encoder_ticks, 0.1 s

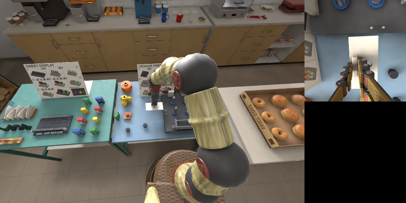R joints -22 15 36 92 1 36 -76, 543 211 131, 2 2 -100, -99 -13 -2, 11. Torso joints 256. Base. Camera 47 198 933, 53 3 -85, 6 -100 0
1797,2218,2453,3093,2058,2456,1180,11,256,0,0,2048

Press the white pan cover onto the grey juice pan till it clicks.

1831,2154,2450,3145,2053,2479,1149,0,256,0,0,2048
